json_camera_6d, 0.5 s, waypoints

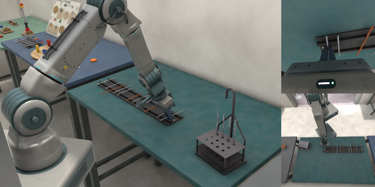R 121 94 1314, 39 70 60, -54 -36 76, 3. Base. Camera 1522, -7 -88 -46
{"arm": {"position": [0.121, 0.094, 1.314], "rotation": [-0.748, 0.620, -0.238, -0.539, -0.358, 0.762], "gripper": 0.003}, "base": [0.000, 0.000, 0.000]}

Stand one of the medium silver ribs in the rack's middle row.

{"arm": {"position": [0.112, 0.059, 1.289], "rotation": [-0.759, 0.613, -0.219, -0.521, -0.372, 0.768], "gripper": 0.000}, "base": [0.000, 0.000, 0.000]}
